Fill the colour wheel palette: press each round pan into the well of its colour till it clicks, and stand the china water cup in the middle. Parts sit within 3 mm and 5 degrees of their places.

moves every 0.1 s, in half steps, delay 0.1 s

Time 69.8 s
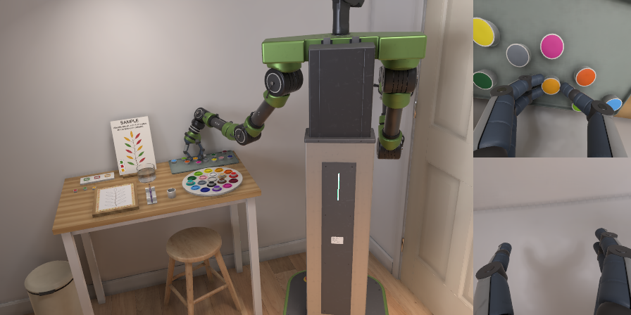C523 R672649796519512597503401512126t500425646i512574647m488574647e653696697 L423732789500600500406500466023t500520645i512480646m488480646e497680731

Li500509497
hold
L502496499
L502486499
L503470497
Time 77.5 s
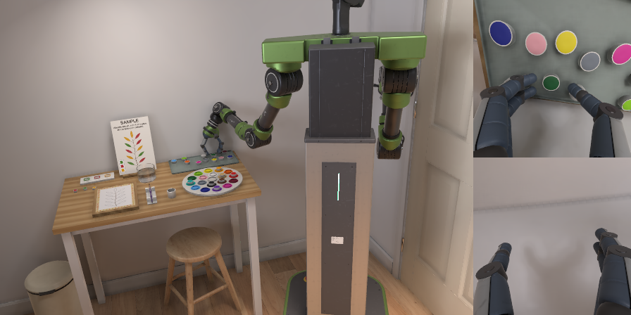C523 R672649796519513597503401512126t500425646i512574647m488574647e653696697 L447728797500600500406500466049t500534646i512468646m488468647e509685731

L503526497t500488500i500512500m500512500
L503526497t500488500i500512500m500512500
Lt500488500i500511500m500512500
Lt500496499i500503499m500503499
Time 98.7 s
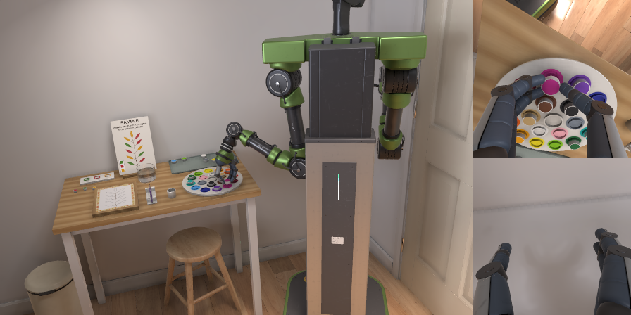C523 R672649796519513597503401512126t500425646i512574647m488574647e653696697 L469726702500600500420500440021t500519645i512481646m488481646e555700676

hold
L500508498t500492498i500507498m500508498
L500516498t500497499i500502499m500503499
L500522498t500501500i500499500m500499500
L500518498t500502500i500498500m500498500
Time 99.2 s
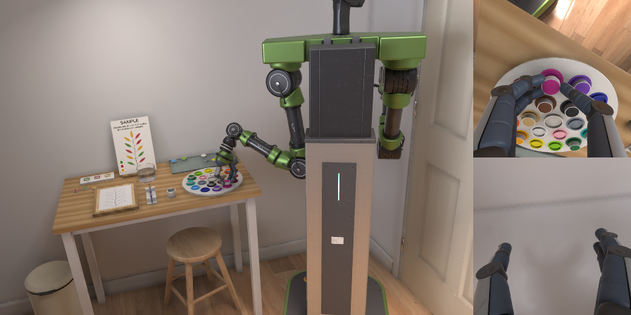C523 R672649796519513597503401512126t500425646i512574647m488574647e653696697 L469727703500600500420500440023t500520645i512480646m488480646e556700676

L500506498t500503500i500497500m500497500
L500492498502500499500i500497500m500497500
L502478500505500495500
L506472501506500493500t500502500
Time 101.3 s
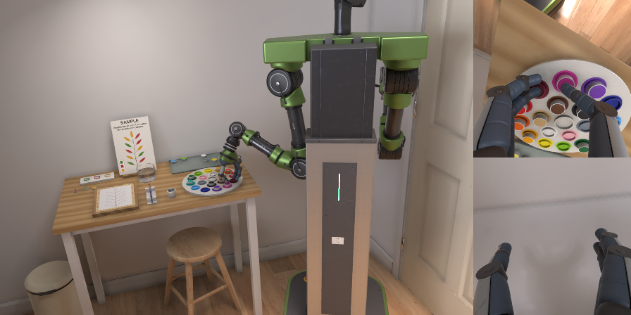C523 R673649796519512597503401512126t500425646i512574647m488574647e653696697 L475726706503600504420505440035t500524644i512472646m488472647e556700675

L488474522t500520503
L474474547503498497500t500515501
L461480573500494500500t500497499
L453490597500492502500t500490498
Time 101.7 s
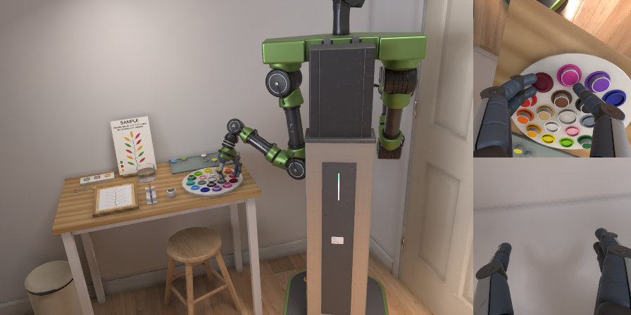C523 R672648796519512597503401512126t500425646i512574647m488574647e653696698 L472723712506600505421508440059t500544648i512468646m488468647e548702679

L446496614500490502500t500490498
L442498622500490502500
L440498623497490503500
L440498621497490503500
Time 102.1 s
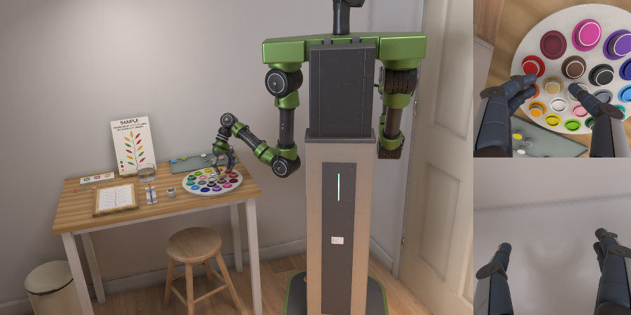C523 R672649796519513597503401512126t500425646i512574647m488574647e653696698 L463722730505600504424506435049t500534646i512468646m488468647e531702691

L442498622499490504500
L442498622499490504500
L442498622499490504500
L442496622499490504500
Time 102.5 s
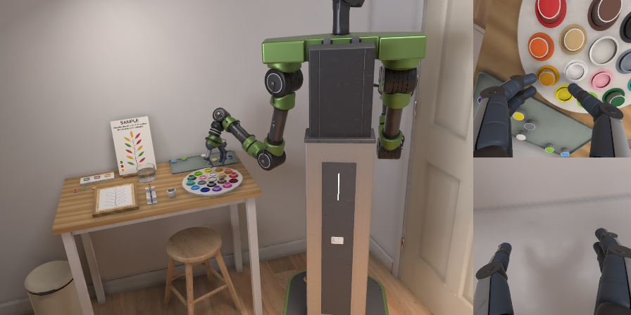C523 R672649796519513597503401512126t500425646i512574647m488574647e653696697 L453722751503600502428503431049t500534646i512468646m488468647e518698707

L442496622499490504500
L444500616499490504500
L450504607499490504500
L459514587499492504500
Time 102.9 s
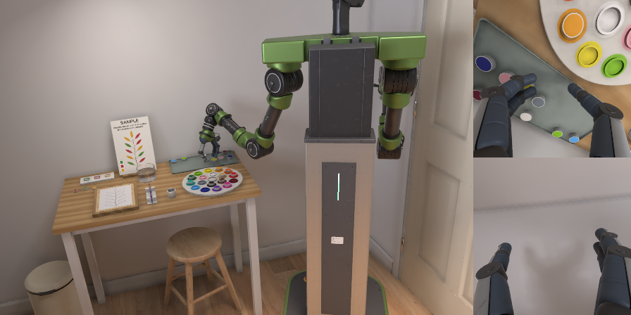C523 R672649796519513597503401512126t500425646i512574647m488574647e653696697 L443723772501600500432501426049t500534646i512468646m488468647e507689723

L472524561
L485530533
L493526513
L500516502
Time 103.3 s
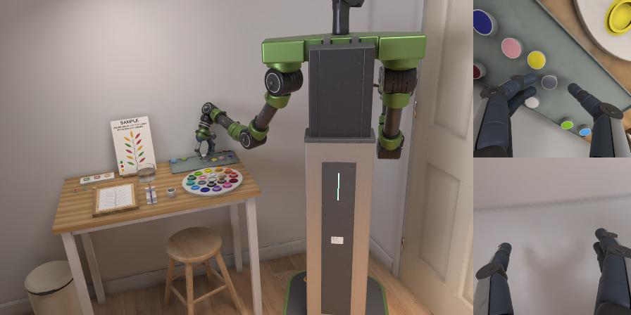C523 R672649796519513597503401512126t500425646i512574647m488574647e653696697 L438727782500600499434500425049t500534646i512468646m488468647e503684729

L500508498
hold
hold
hold
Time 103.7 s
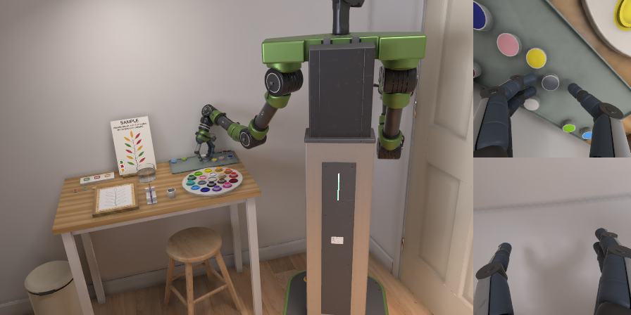C523 R672649796519513597503401512126t500425646i512574647m488574647e653696697 L438729782500600500434500425049t500534646i512468646m488468647e503684729

hold
hold
hold
L503496497
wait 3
L502512500t500496500i500504500m500504500
L502522500t500488500i500512500m500512500
L504522501t500488500m500512500
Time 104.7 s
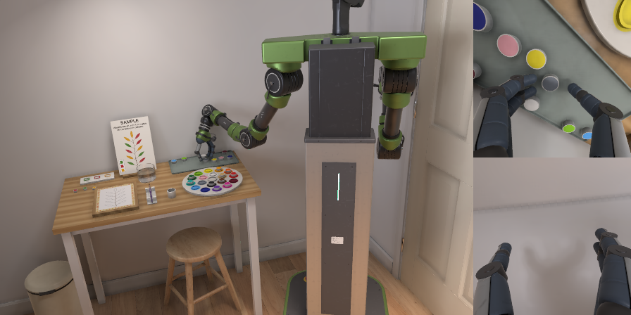C523 R672649796519513597503401512126t500425646i512574647m488574647e653696697 L438729782500600500434500425045t500532646i512470646m488470647e503684728

L502512500t500488500i500511500m500511500
Lt500496499i500503499m500503499
Lt500492497i500505498m500506498
Lt500488495i500508497m500510496
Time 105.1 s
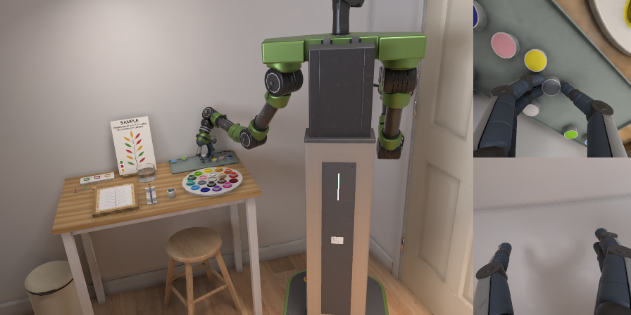C523 R672649796519513597503401512126t500425646i512574647m488574647e653696697 L438732783500600500434500425024t500521646i512480646m488479647e503684728

hold
Li500508498m500511497
L502496499t500491497i500507498m500509497
L503486497t500493498i500505499m500507498
L501472496
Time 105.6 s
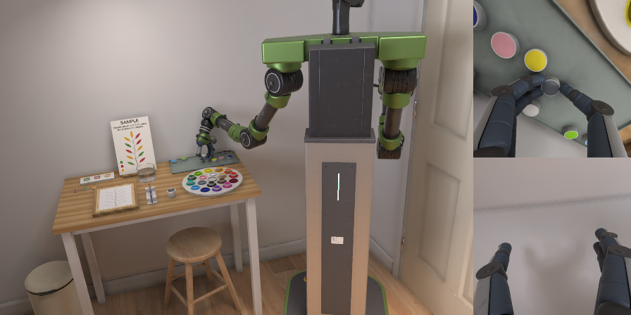C523 R672649796519513597503401512126t500425646i512574647m488574647e653696697 L438732783500600500434500425022t500519644i512481646m488480646e503684729

L501454488
L500442475t500493498
L501450440
L500466409
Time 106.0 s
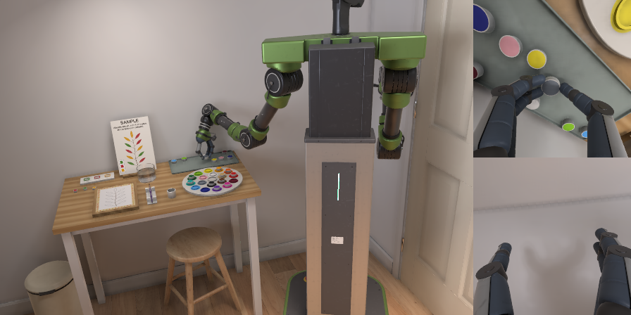C523 R672649796519513597503401512126t500425646i512574647m488574647e653696697 L438725781499600500434500425022t500520645i512481646m488480646e504685727

L501484383m500508498
L501494372t500491497i500507498m500509497
L502498369t500490497i500508498m500510497
L502498369
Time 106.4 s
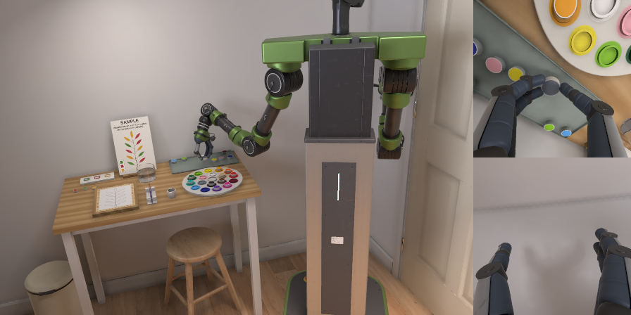C523 R672649796519512597503401512126t500425646i512574647m488574647e653696697 L438722762499600501434500425022t500520645i512482646m488480646e508693714

L501498368t500491497i500506498m500509497
L500498370t500493498i500505498m500508498
L500500370m500507498
L502500370
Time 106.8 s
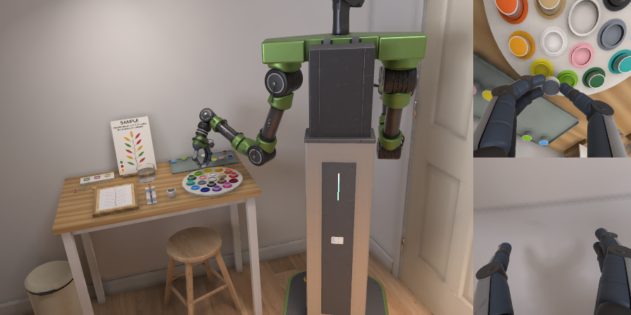C523 R672649796519513597503401512126t500425646i512574647m488574647e653696697 L438722740500600501434500425022t500520645i512482646m488480646e514698702

L502500379
L502502393
L501508416
L501514438
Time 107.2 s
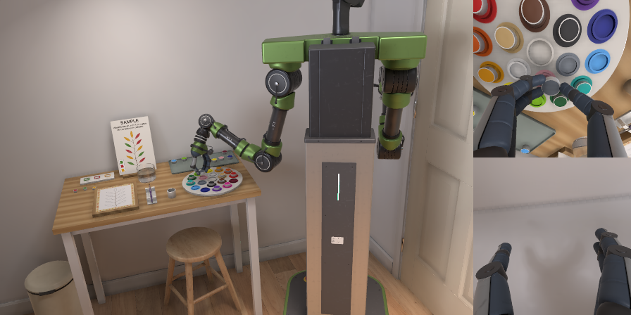C523 R672649796519512597503401512126t500425646i512574647m488574647e653696697 L438723719500600501434500425022t500520645i512482646m488480646e520700694

L501516463
L500516484
hold
L500506498
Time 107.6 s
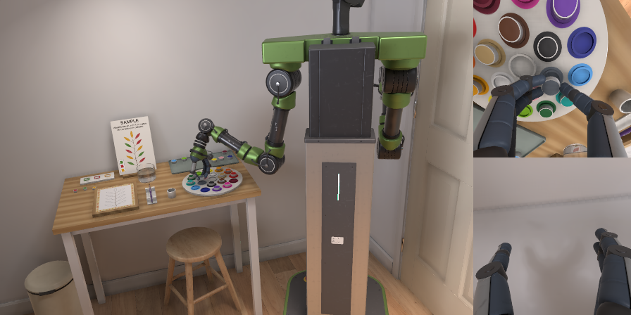C523 R672649796519513597503401512126t500425646i512574647m488574647e653696697 L438725714500600500434500425022t500520645i512482646m488480646e522701693

hold
hold
hold
L502506499t500495498i500504499m500506498
L503514497t500498500i500501500m500502500
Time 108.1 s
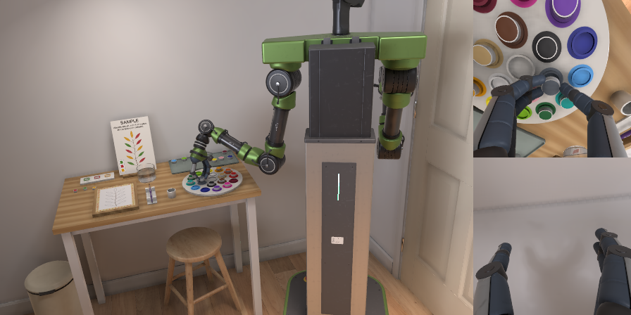C523 R672649796519513597503401512126t500425646i512574647m488574647e653696697 L438726714500600500434500425022t500520645i512482646m488480646e523701692

L503520497t500501500i500499500m500499500
L500516498t500502500i500498500m500498500
L500506498500500498500t500503500i500497500m500497500
L500492498502500499500i500497500
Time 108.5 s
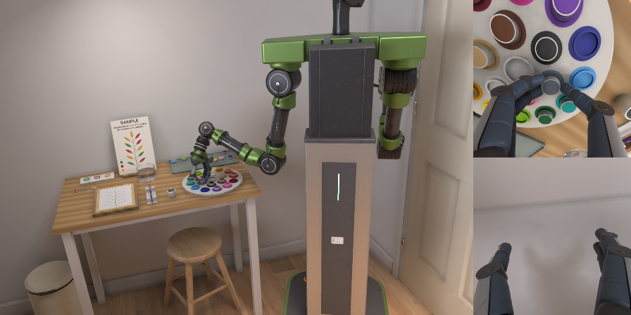C523 R672649796519513597503401512126t500425646i512574647m488574647e653696697 L438729714500600500434500425026t500522645i512480646m488478647e524701692

L502478499505500495500
L505470503508500494500t500502500i500498500m500499500
L514474516510500492500i500498500m500499500
L524484527510500492500
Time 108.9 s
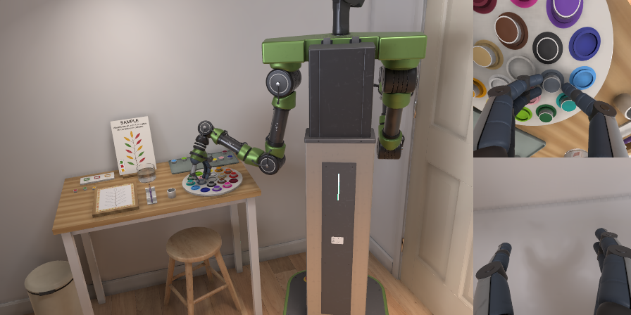C523 R672649796519513597503401512126t500425646i512574647m488574647e653696697 L439726715502600503434504425031t500524645i512477646m488476647e522701693

L526498527506500493500
L521506522
L512514511
L505520503
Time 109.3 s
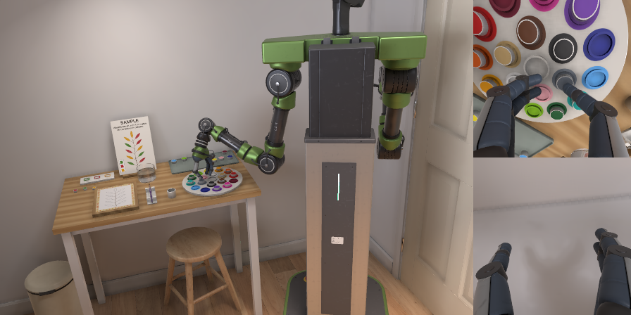C523 R672649796519513597503401512126t500425646i512574647m488574647e653696697 L443725719506600506435508425032t500525645i512476646m488476647e522701693

L502528499
L502538499t500501501
L504540501
L504538501t500504503
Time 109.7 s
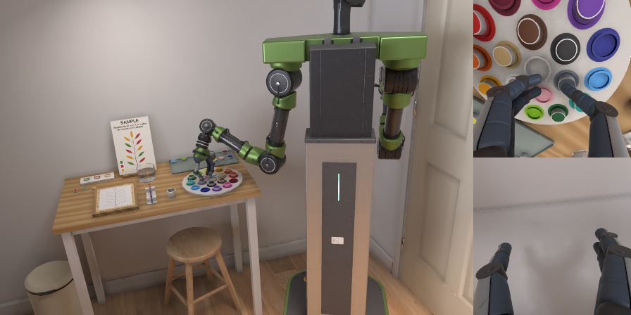C523 R673649796519512597503401512126t500425646i512574647m488574647e653696697 L442727719504600506435506425030t500523643i512476646m488476647e523701693

hold
Lt500505504
Lt500506504
Lt500507505
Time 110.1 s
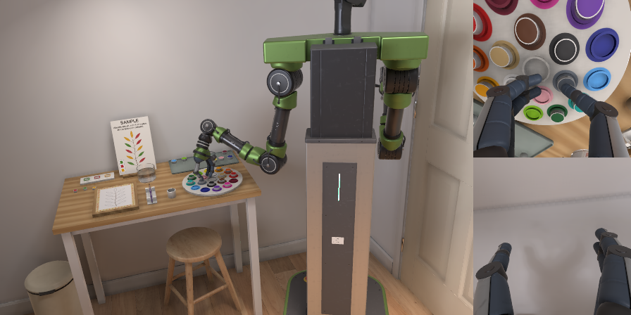C523 R673649796519512597503401512126t500425646i512574647m488574647e653696697 L442727719502600504435505424029t500522643i512476646m488476647e523701693

L503522503t500516504i500492500m500492500
L503498503t500519504
L501482511506502493500t500520504
L496472524505504495500t500518503
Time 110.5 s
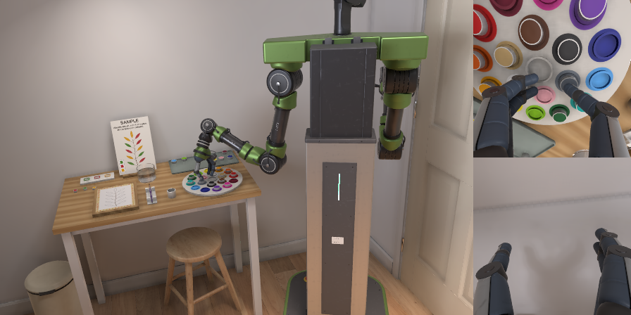C523 R673649796519513597503401512126t500425646i512574647m488574647e653696697 L443726721504600505434507425047t500533647i512469646m488469647e523701693

L492470548502512499500t500513501
L491478576500526500500t500497499
L491488601500538502500t500491498
L491496615499544504500t500490498
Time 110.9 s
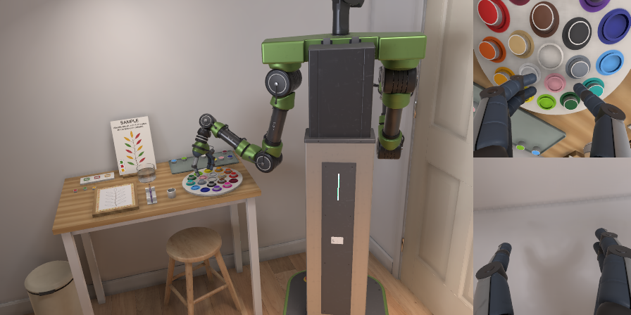C523 R672648796519512597503401512126t500425646i512574647m488574647e653696698 L441722731506600505426507433054t500539647i512468646m488468647e518699698

L489498623501546504500
L487498625500548506500
L487498623500548506500
L487498623500548506500
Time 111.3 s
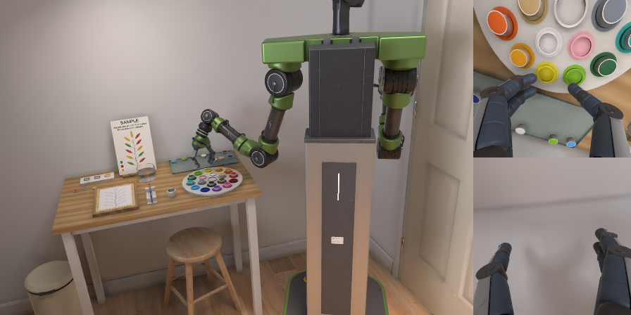C523 R672649796519513597503401512126t500425646i512574647m488574647e653696697 L439722752504600502410504456049t500533646i512468646m488468647e514697706

L489498623503548505500
L489498623503548505500
L487498623503548505500
L487498623502548507500
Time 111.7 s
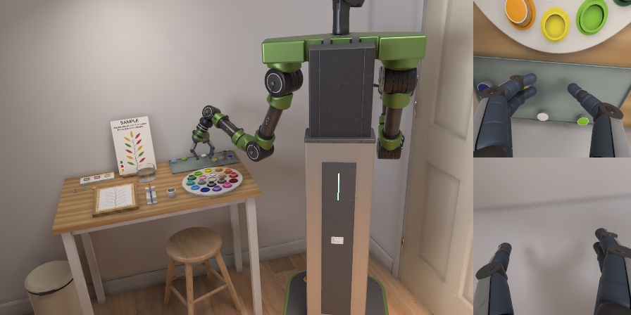C523 R672649796519513597503401512126t500425646i512574647m488574647e653696697 L437722774502600502402502483048t500533646i512468646m488468647e509692716

L488500619502546507500
L491504609503542505500
L492512589503534503500
L494524563503522503500
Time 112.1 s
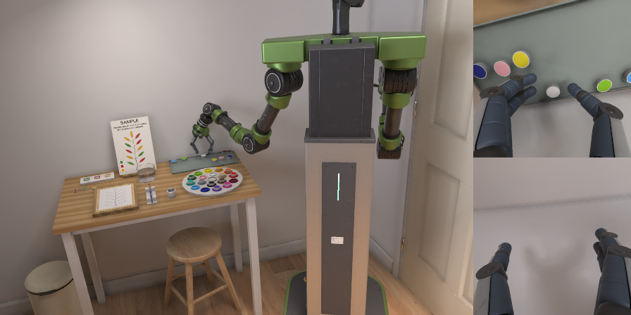C523 R672649796519513597503401512126t500425646i512574647m488574647e653696697 L435723793500600502400500508048t500533646i512468646m488468647e505687725

L497530536
L500528515
L501518504
L500508498
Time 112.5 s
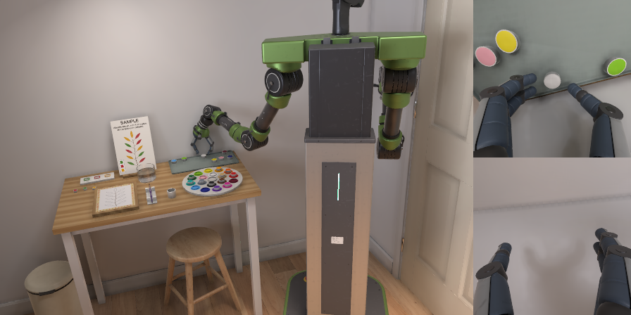C523 R672649796519513597503401512126t500425646i512574647m488574647e653696697 L434728798499600503401499512048t500533646i512468646m488468647e505686727

hold
hold
hold
L499512496t500496500i500504500m500505500
L499524496t500488500i500512500m500512500
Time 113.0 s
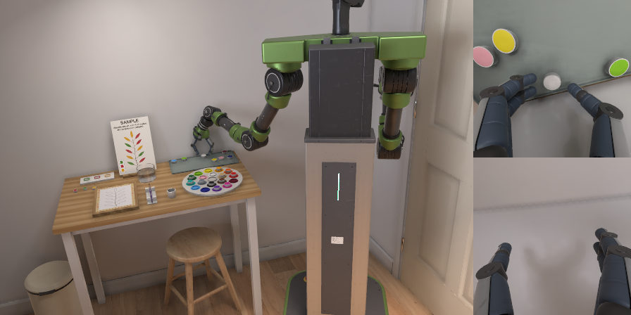C523 R672649796519513597503401512126t500425646i512574647m488574647e653696697 L434728798499600503401499512048t500533646i512468646m488468647e505686726

L499524496t500488500m500512500
L499512498t500489500i500511500m500511500
Lt500496499i500502500m500503499
Lt500493498i500505499m500506498
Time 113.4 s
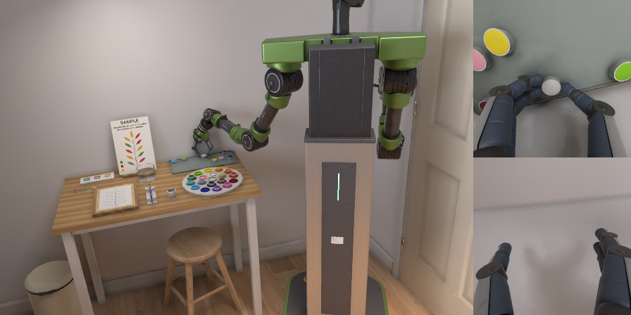C523 R672649796519513597503401512126t500425646i512574647m488574647e653696697 L433732797499600503401499512024t500521646i512480646m488480647e505686726

Lt500489495i500508497m500510496
Lt500488496i500509497m500511497
Li500509497m500511497
L502494499t500493498i500505499m500509498
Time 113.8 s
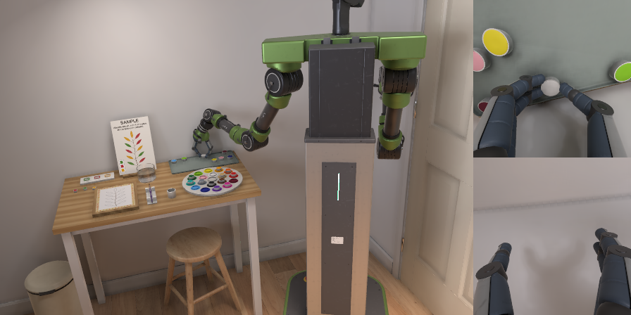C523 R672649796519513597503401512126t500425646i512574647m488574647e653696697 L433732797499600503401499512022t500519645i512481646m488480646e505686726

L502484499
L501470496
L504450484i500506498
L509440465
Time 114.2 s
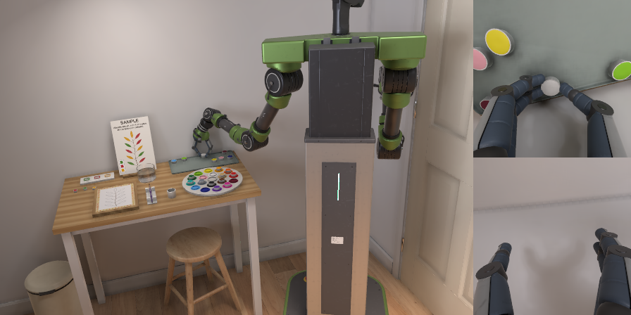C523 R672649796519513597503401512126t500425646i512574647m488574647e653696697 L433729797499600503401499512022t500519645i512481646m488480647e505686726

L520450431
L528470398
L536488375t500491497i500506498m500509497
L538496365t500490497i500507498m500510497
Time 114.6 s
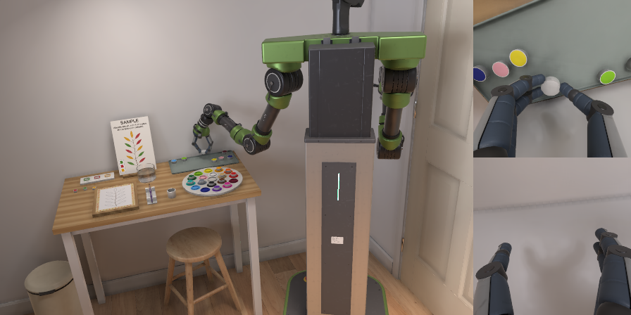C523 R672649796519513597503401512126t500425646i512574647m488574647e653696697 L436722786499600504401498512022t500519645i512481646m488480647e510692717

L539498363t500489496i500508497m500511496
L537500363
L536500365
L536500365
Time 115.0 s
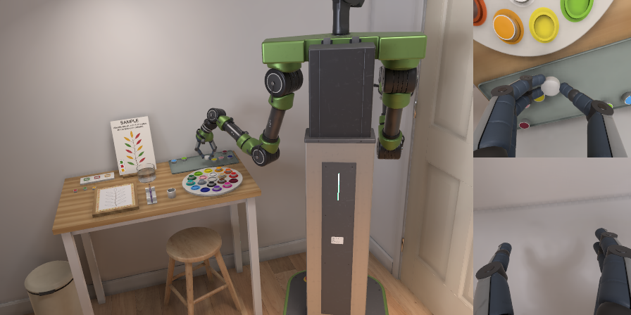C523 R672649796519513597503401512126t500425646i512574647m488574647e653696697 L443722763499600504401498512021t500519645i512481646m488480647e520699701

L534500373
L532502384
L525506409
L519514435t500493498i500505499m500508498
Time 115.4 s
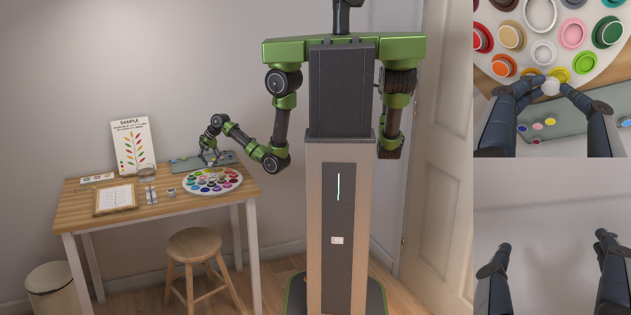C523 R672649796519512597503401512126t500425646i512574647m488574647e653696697 L449722742499600504401498512021t500519645i512481646m488480646e531702690

L512518462
L505518481
L501512494
hold
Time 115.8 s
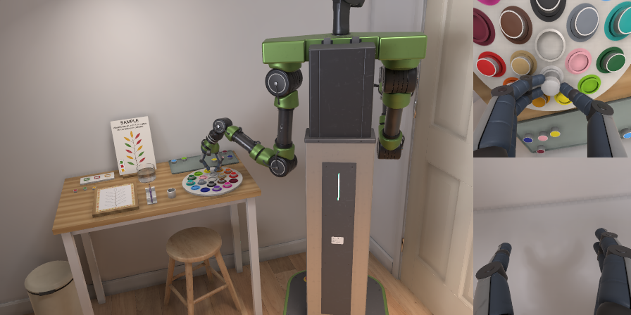C523 R672649796519513597503401512126t500425646i512574647m488574647e653696697 L450725736499600503401498512022t500520645i512481646m488480647e535702687

hold
hold
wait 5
L499506498t500496499i500503499m500504499
L499512496t500499500i500501500m500501500
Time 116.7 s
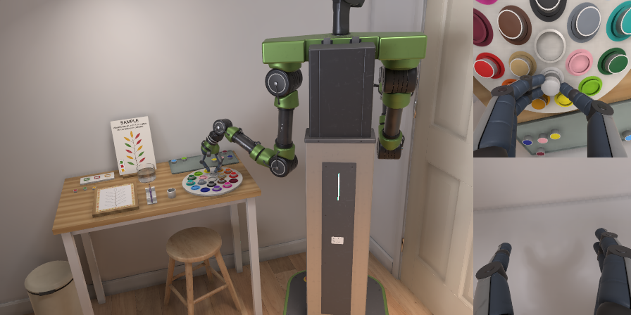C523 R672649796519513597503401512126t500425646i512574647m488574647e653696697 L450726736499600503401499512022t500520645i512481646m488480647e535702687

L499518496t500501500i500498500m500499500
L501516496t500503500i500497500m500497500
L500504498500500498500t500503500i500496500m500496500
L500492498499500498500
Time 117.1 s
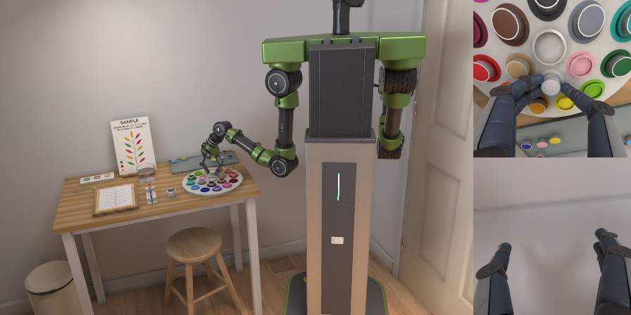C523 R672649796519513597503401512126t500425646i512574647m488574647e653696697 L450729736499600503401499512028t500523645i512478646m488477647e536702687

L502480499498500493500t500502500
L507474498495500488500i500499500
L521478497493500486500i500499500
L534484496493500486500t500501500
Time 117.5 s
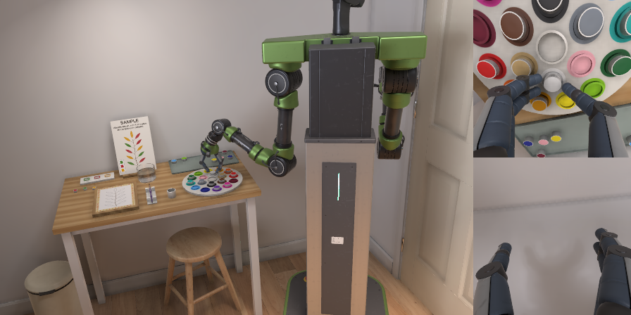C523 R672649796519513597503401512126t500425646i512574647m488574647e653696697 L451725735505600501401505512032t500525645i512476647m488475647e533702689

L538496495
L530504495
L517514496
L507520498
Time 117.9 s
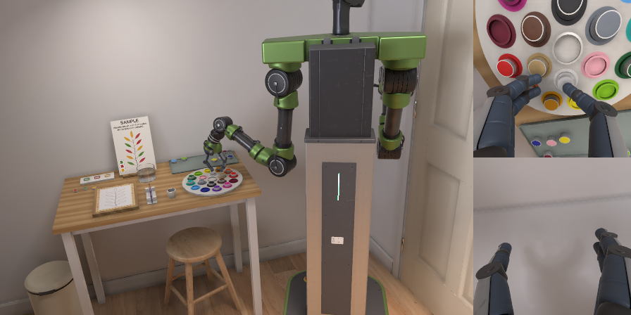C523 R672649796519513597503401512126t500425646i512574647m488574647e653696697 L457726735508600499401508512033t500525645i512476647m488475647e534702688

L502530499
L502540499t500501501
L505540497
L507538498t500504502
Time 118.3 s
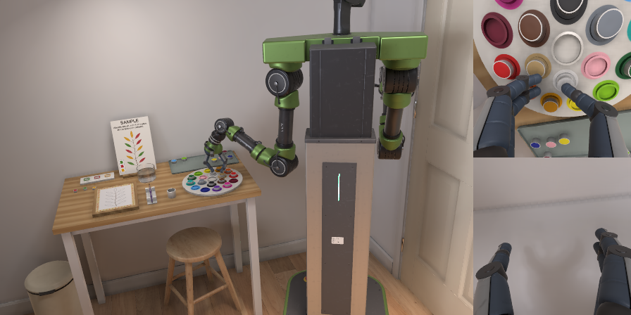C523 R673649796519512597503401512126t500425646i512574647m488574647e653696697 L456727735505600500401505512030t500522643i512476647m488475647e535702687

Lt500505503
hold
Lt500506504
hold
L507522498t500516504i500491500m500493499
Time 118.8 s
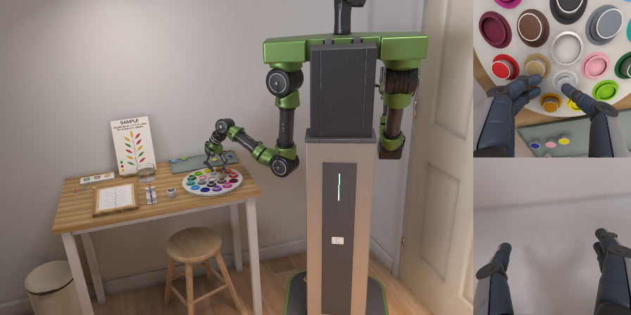C523 R673649796519512597503401512126t500425646i512574647m488574647e653696697 L456727735504600500401504512030t500523643i512476646m488475647e536702687

L507500498t500518504i500489500
L504482507498502491500t500519504i500492500
L496472524500506494500t500518503i500498500m500497500
L487472550500514498500t500513501
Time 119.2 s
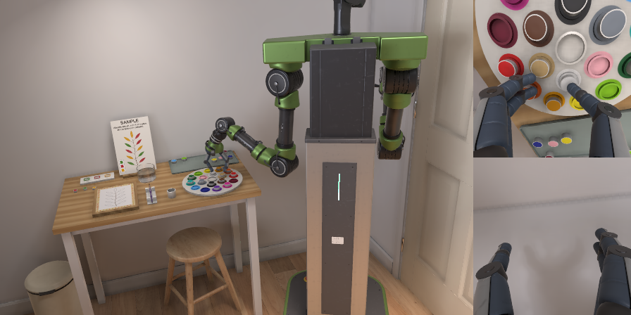C523 R672649796519513597503401512126t500425646i512574647m488574647e653696698 L457725737507600499401507513055t500540647i512467646m488469646e534702688

L485478577500524500500t500497499i500501500
L485488601501532504500t500491498
L483496617503536505500t500491498
L481498625504540507500t500495499
